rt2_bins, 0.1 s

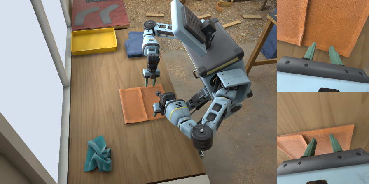R 402 -113 35, 11 22 -97, -99 -2 -12, 43. L 406 149 33, 13 -21 -97, -99 -3 -13, 43. Base. Camera 697 941 1198, -13 -65 -75, -98 20 0

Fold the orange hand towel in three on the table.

0 120 128 127 128 130 128 148 120 128 128 128 130 128 149 128 128 128
